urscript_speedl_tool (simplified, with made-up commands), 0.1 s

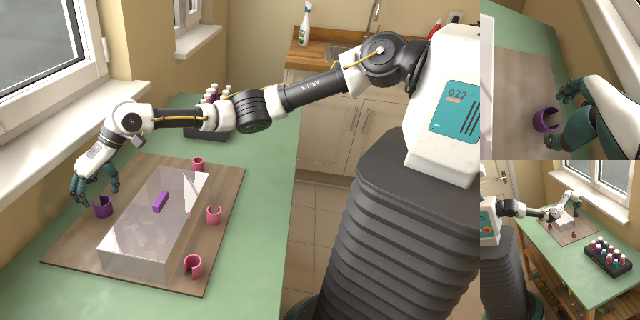R -331 547 642, 0 100 0, -74 0 -67, 60, tips 15 9 125, 24 84 125, 6 84 125, -10 40 66, -21 39 60. Base. Camera 616, 3 55 83, 100 -5 0

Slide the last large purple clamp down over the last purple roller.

speedl(in_tool([0.003, -0.005, 0.066, -0.02, 0.04, 0.00]), a=5)
rq_move(120)
set_thumb([0.000, 0.025, 0.000])
set_index([0.000, -0.026, 0.000])
set_middle([0.000, -0.026, 0.000])
set_ring([0.000, 0.000, 0.000])
set_little([0.000, 0.000, 0.000])
set_base([0.000, 0.000, 0.00])
